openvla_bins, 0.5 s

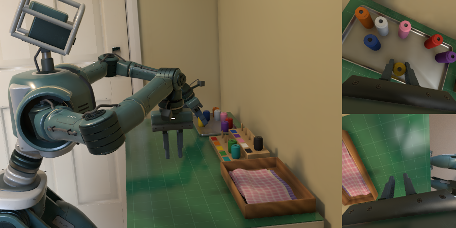R 8 109 1360, 6 96 26, -99 8 -8, 24. L 134 28 2051, 53 78 35, 28 23 -93, 29. Base. Camera 582, -6 -97 -25

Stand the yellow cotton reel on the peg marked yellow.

128 128 128 128 128 128 56 127 111 124 128 128 128 0 128 128 128
